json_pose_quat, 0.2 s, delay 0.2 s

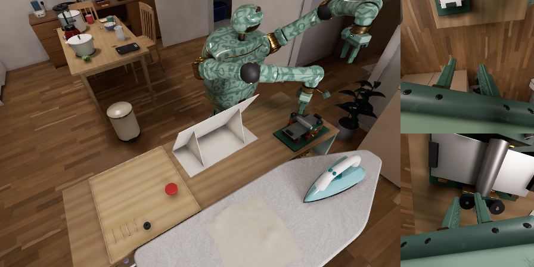R 518 95 109, 0 0 -100, 46 -89 0, 26. L 524 303 334, -1 -1 -100, -95 32 0, 42. Base. Camera 1048 -766 889, -62 31 -72, 50 86 -6
{"right": {"position": [0.518, 0.095, 0.109], "rotation": [0.001, 0.971, 0.238, 0.001], "gripper": 0.026}, "left": {"position": [0.524, 0.303, 0.334], "rotation": [0.005, 0.583, -0.813, 0.002], "gripper": 0.042}, "base": [0.000, 0.000, 0.000]}

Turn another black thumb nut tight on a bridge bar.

{"right": {"position": [0.517, 0.096, 0.109], "rotation": [0.000, 0.982, -0.188, -0.001], "gripper": 0.000}}
